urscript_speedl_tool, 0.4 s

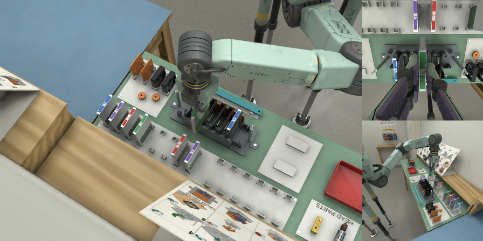R -33 919 425, -1 100 -1, -86 0 52, 9. Base. Camera 1146, -8 92 39, 100 9 0

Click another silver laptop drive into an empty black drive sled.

speedl(in_tool([-0.122, -0.104, 0.026, 0.00, 0.00, 0.00]), a=5)
rq_move(255)
set_base([0.000, 0.000, 0.000])
